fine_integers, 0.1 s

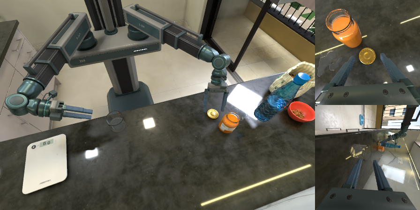R 588 -167 139, 16 88 -45, 8 44 89, 36. L 669 418 41, 48 -13 -86, -27 -96 0, 80. Camera 997 30 704, -54 15 -83, 28 96 -1
58845,-16654,13939,2327,25852,15896,3570,66919,41763,4076,29410,-4009,7922,8000

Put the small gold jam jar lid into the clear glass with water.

58868,-16649,13936,2330,25876,15869,3570,67373,41829,2496,30085,-4103,5805,8000
